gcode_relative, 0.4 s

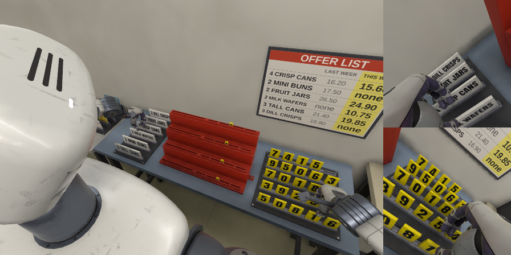R 461 -406 905, 3 0 -100, 100 0 3, 25, tips 15 27 125, 23 67 125, 6 67 125, -10 40 66, -22 39 60. L 572 412 906, 3 0 -100, -100 1 -3, 25, tips 15 -27 124, 24 -68 125, 6 -67 125, -10 -40 66, -21 -39 60. Base. Camera 25 -206 1571, 64 37 -67, 44 -90 -8

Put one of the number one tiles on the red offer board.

T1 G91 G1 X0.0 Y0.0 Z-3.5 A-0.1 B-0.2 C-0.2 S24.1
T1 M100 (thumb) 0.0 3.0 0.0
T1 M100 (index) -0.4 -2.7 -0.3
T1 M100 (middle) 0.0 -2.6 0.0
T2 G91 G1 X0.0 Y0.0 Z0.0 A0.0 B0.0 C0.0 S25.5
